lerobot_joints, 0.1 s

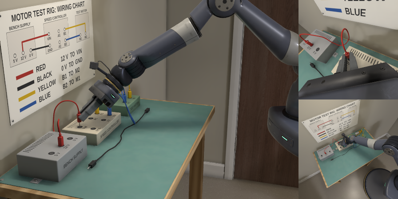R joints 6 61 59 60 23 -76, 799 -6 76, 73 26 -64, 34 -94 0, 11. Torso joints 463. Base. Camera 730 1176 524, -11 -94 -32, -99 12 -1
{"j1.pos": 6.3, "j2.pos": 61.4, "j3.pos": 59.3, "j4.pos": 60.5, "j5.pos": 22.8, "j6.pos": -75.8, "grip.pos": 10, "t1.pos": 462.5, "forward.pos": 0.0, "left.pos": 0.0, "turn_left.pos": 0.0}

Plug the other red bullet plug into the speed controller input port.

{"j1.pos": 6.3, "j2.pos": 61.9, "j3.pos": 59.3, "j4.pos": 61.7, "j5.pos": 22.5, "j6.pos": -77.2, "grip.pos": 0, "t1.pos": 462.6, "forward.pos": 0.0, "left.pos": 0.1, "turn_left.pos": 0.0}
